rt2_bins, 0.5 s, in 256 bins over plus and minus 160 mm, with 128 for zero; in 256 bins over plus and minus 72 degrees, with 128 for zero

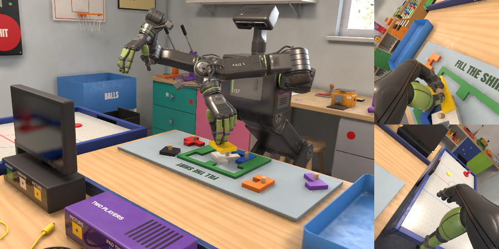R 515 -237 261, 0 0 -100, 100 0 0, 96, tips 15 -12 123, 21 106 124, 4 106 125, -13 107 122, -28 104 102. L 579 222 99, -7 7 -100, -40 -92 -4, 6, tips 15 -35 125, 24 -57 126, 7 -56 126, -10 -41 62, -21 -40 56. Base. Camera 1426 848 436, -72 -64 -27, -67 74 4

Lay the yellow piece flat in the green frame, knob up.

0 128 128 128 128 128 128 0 128 128 128 128 128 128 128 128 128 128 128 128 128 128 128 140 160 110 131 125 168 255 128 128 128 128 128 128 128 128 128 128 128 128 128 128 128 128 128 128
